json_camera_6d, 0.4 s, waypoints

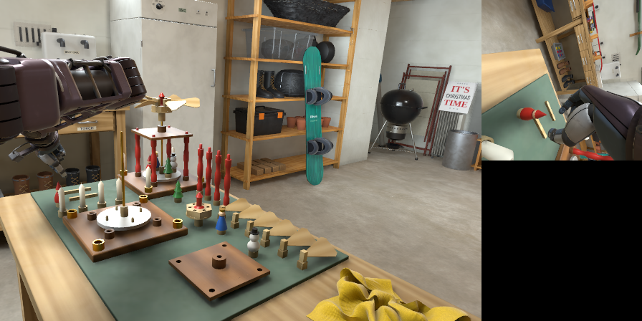R -488 31 972, 30 76 58, -71 -23 67, 18, tips 13 18 104, 13 61 105, 5 36 62, -8 34 56, -18 33 50. Base. Camera 422, 6 -96 -26
{"arm": {"position": [-0.488, 0.031, 0.972], "rotation": [-0.640, 0.610, -0.467, -0.706, -0.227, 0.671], "gripper": 0.018, "thumb": [0.013, 0.018, 0.104], "index": [0.013, 0.061, 0.105], "middle": [0.005, 0.036, 0.062], "ring": [-0.008, 0.034, 0.056], "little": [-0.018, 0.033, 0.050]}, "base": [0.000, 0.000, 0.000]}

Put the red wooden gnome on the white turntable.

{"arm": {"position": [-0.497, 0.041, 0.973], "rotation": [-0.594, 0.623, -0.510, -0.756, -0.216, 0.617], "gripper": 0.018, "thumb": [0.013, 0.018, 0.104], "index": [0.013, 0.060, 0.105], "middle": [0.005, 0.037, 0.063], "ring": [-0.008, 0.034, 0.056], "little": [-0.017, 0.033, 0.050]}, "base": [0.000, 0.000, 0.000]}
